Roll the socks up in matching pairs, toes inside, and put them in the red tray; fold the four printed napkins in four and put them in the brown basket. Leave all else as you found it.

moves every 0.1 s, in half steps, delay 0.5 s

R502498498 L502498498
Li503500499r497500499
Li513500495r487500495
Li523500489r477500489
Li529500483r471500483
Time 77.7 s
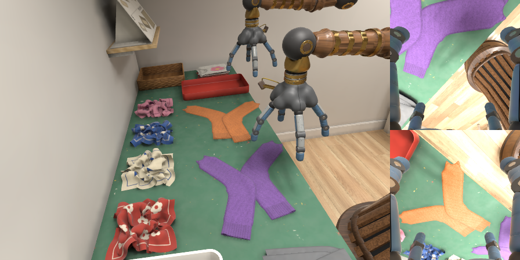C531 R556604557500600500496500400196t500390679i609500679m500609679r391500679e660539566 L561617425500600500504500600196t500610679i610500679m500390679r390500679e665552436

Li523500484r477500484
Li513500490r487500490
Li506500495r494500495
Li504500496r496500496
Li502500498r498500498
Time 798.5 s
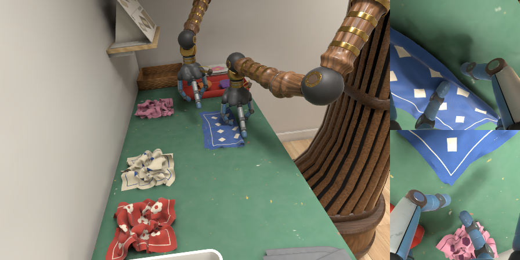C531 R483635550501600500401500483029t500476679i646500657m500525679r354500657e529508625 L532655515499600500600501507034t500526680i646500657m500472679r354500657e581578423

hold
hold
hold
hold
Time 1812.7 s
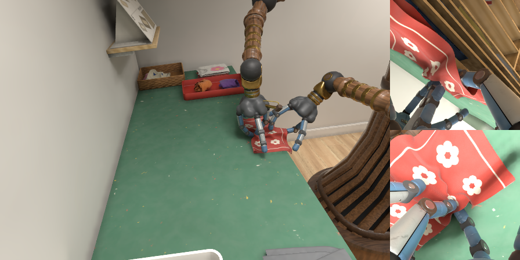C531 R546653485505600500401505491000t500491678i641500660m501510677r360500660e574535572 L573656488429571494570571506031t500510679i639500661m500459682r360500660e657591395

Lm500509499
Lt500496497m500509496
Lm500516493
Lm500515494
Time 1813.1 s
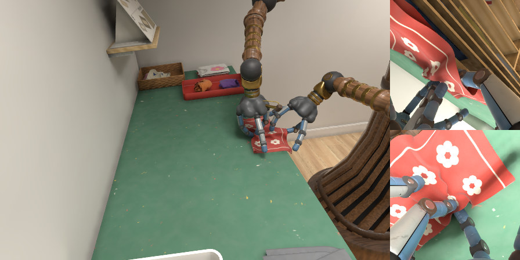C531 R546653485505600500401505491000t500491678i641500660m501510677r360500660e574535572 L573656488429571494570571506023t500510679i639500661m500467683r360500660e657591395

Lm500512495
Lm500512495
Lm500512494
L502500500m500513494
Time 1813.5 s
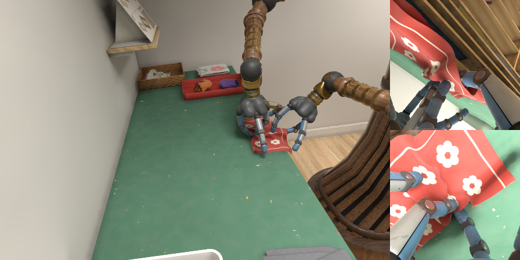C531 R546653485505600500401505491000t500491678i641500660m501510677r360500660e574535572 L573656488429571494570571506010t500508677i639500661m500478681r360500660e657591395

Lm500513493
hold
hold
R500490502502500496500 L500486500
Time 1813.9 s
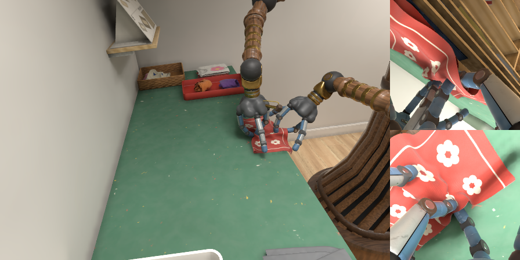C531 R546653485505600500401505491000t500491678i641500660m501510677r360500660e574535572 L573656488429571494570571506000t500507677i639500661m500488677r360500660e657591395

R498480502501500492500 L500474500
R496474500501500490500 L500470498
R496474500501500490500 L498470500
R496476502501500490500e493488488 L498470500
R496476500501500490500 L498470500
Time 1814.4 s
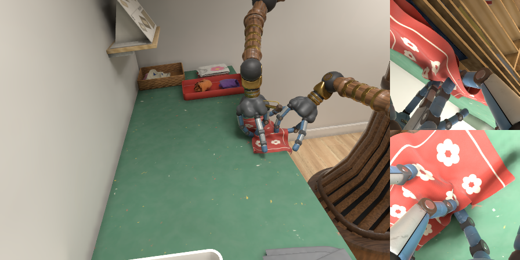C531 R546653485506600500401506491000t500491678i641500660m501510677r360500660e573535572 L573656488429571494570571506000t500509678i639500661m500490677r360500660e657591395

R496472498501500492500 L496470498
R494470498 L494468498
R494468500500500498500 L494468498
R494468498500500496500 L494470498
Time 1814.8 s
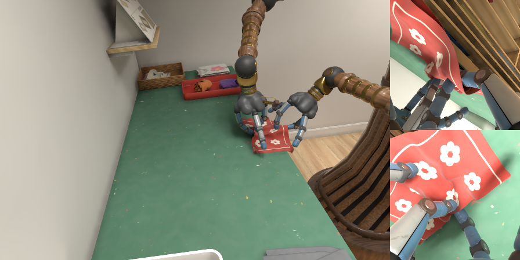C531 R545648485513599501401513491000t500491678i641500660m501510677r360500660e572533571 L573649487430571494570571506000t500509678i639500661m500490677r360500660e656591394

R494468498 L494468498
R494470498500500498500 L494470498
R496482500500500498500 L498482500
hold
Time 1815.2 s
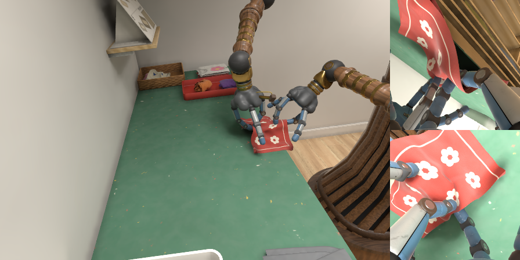C531 R543642485518598502402518491000t500491678i641500660m501510677r360500660e571530570 L571643487430571494570571506000t500509678i639500661m500490677r360500660e656590393

R502498500
R502498500 L502498500
hold
hold
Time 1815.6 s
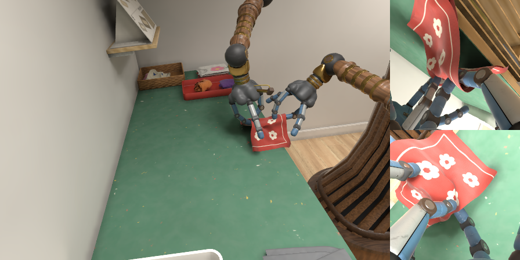C531 R542636484520598501402520491000t500491678i641500660m501510677r360500660e570528570 L570636487430571494570571506000t500509678i639500661m500490677r360500660e655590393

R496484496e493488488 L496484496
R487470491500500498500 L487470491
R485464489 L483464489
R485464489 L485464489
R485464489502500498500 L485464489
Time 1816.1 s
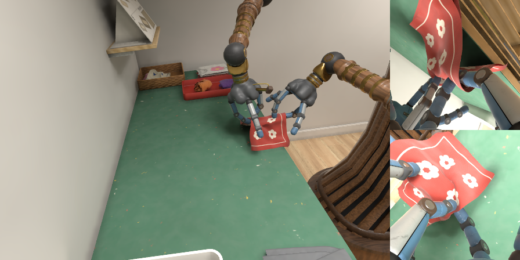C531 R542635484521598501403521491000t500491678i641500660m501510677r360500660e570528570 L570636487429571494570571506000t500509678i639500661m500490677r360500660e655590393

R487464489 L485464489e502502504
R487464481500500498500 L485462481
R484462473500500498500 L486460473
R484460469500500498500e491480458 L486462469
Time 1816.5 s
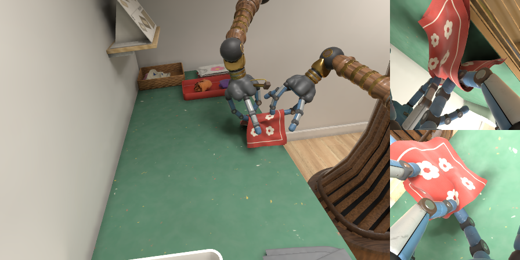C531 R538629482521598501403521491000t500491678i641500660m501510677r360500660e569524568 L566629484430571494570571506000t500509678i639500661m500490677r360500660e654590393

R486462469500500498500e491476458 L486462469
R486462469500500498500e493482456 L484462469
R486462469500500498500 L486462469
R492470466 L490470467
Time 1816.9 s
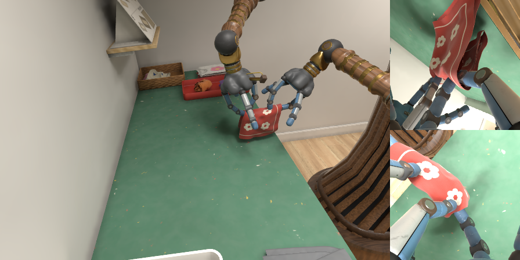C531 R535621478524597502403524491000t500491678i641500660m501510677r360500660e567521563 L562621480430571494570571506000t500509678i639500661m500490677r360500660e654589391

R496480464 L496480462
R497482460 L497484460
R497482460 L498482462
R498484462 L498484462
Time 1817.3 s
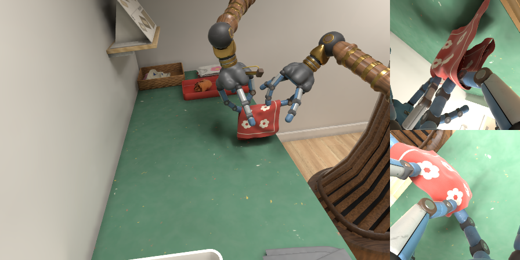C531 R531612470525597502404525491000t500491678i641500660m501510677r360500660e566516555 L559613473430571494570571506000t500509678i639500661m500490677r360500660e653587387

R498484462 L496484462
R498482462 L496484462
R498484466e505488452 L498484464
R501490480 L501490480
